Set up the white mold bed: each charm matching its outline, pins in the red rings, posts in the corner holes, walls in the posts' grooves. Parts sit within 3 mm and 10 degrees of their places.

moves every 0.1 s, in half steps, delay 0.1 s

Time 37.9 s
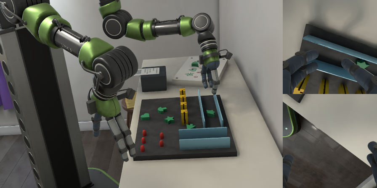C526 R470624439500600500563500422126t500425646i512574647m488574647e421537480 L553645550500600502514502401040t500529646i512472647m488472646e468587599

L476518393496534500500
L484522429498526500500
L490518463
hold
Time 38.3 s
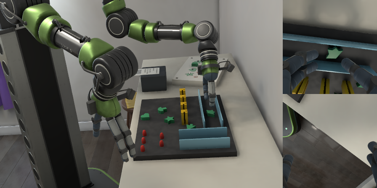C526 R470624439500600500563500422126t500425646i512574647m488574647e421537480 L549648532500600501495501400040t500529646i512472647m488472646e474584592

hold
L498498500
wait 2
L500498498
L500502498
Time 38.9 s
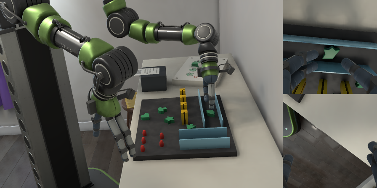C526 R470624439500600500563500422126t500425646i512574647m488574647e421537480 L549649531500600500493500400040t500529646i512472647m488472646e474584590

L500512498
L498522500
L498530500
L496532500
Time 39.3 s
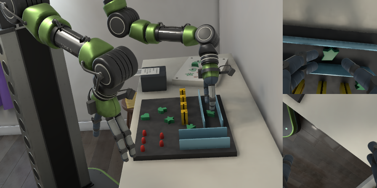C526 R470624439500600500563500422126t500425646i512574647m488574647e421537480 L549651530500600500493500400040t500529646i512472647m488472646e475583590

L498534500
L496532500t500496500i500504500m500503500
L498522502t500488500i500512500m500511500
L498512502t500488500i500512500
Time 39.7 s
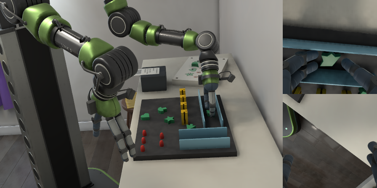C526 R470624439500600500563500422126t500425646i512574647m488574647e421537480 L549657530500600500493500400039t500529646i512472647m488472646e476583589

Lt500489500i500512500m500511500
L498500500t500495500i500505500m500504500
Lt500497499m500501500
Lt500491495i500505497m500507497
